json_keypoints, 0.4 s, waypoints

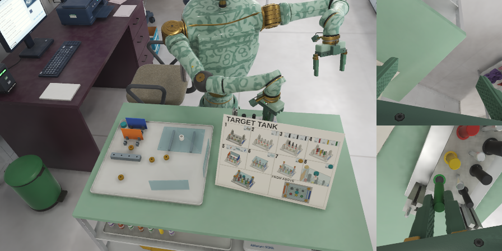R 519 72 111, 0 0 -100, -91 -41 0, 15. L 428 378 231, 38 0 -92, 0 100 0, 110. Base. Camera 1342 -380 1056, -68 9 -73, 21 97 -8
{"right": {"points": [519.3, 71.8, 230.8, 534.6, 78.9, 110.8, 503.0, 64.7, 110.9]}, "left": {"points": [382.1, 378.6, 341.6, 428.0, 443.3, 230.5, 428.3, 313.3, 231.1]}, "base": [0.0, 0.0, 0.000]}

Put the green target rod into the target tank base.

{"right": {"points": [519.3, 71.5, 214.9, 528.2, 75.7, 94.9, 509.9, 67.5, 94.9]}, "left": {"points": [381.9, 378.7, 341.7, 427.8, 443.4, 230.6, 428.2, 313.4, 231.2]}}
